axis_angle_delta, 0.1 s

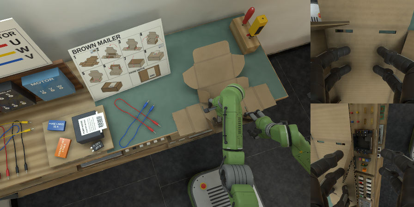R 399 -82 39, 43 -1 -90, -90 0 -43, 62, tips 18 -39 147, 18 39 147, -18 39 147, -18 -42 147. L 503 53 16, 1 0 -100, 100 1 1, 43, tips 19 31 145, 18 -28 144, -18 -28 144, -18 28 145. Base. Camera 303 429 1092, 29 -9 -95, -30 -95 0

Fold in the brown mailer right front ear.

right position: 2.1 0.2 1.8; rotation: 0.55 0.60 0.58 0.3; gripper: 6.2; thumb: 0.0 0.0 0.0; index: 0.0 0.0 0.1; middle: 0.0 0.0 0.0; ring: 0.0 0.2 -0.1
left position: -0.3 0.2 -1.3; rotation: 0.15 0.98 -0.13 0.6; gripper: 5.3; thumb: 0.0 0.2 0.1; index: 0.0 -0.7 0.3; middle: 0.0 -0.7 0.2; ring: 0.0 0.7 0.2
base: 0.0 0.0 0.0
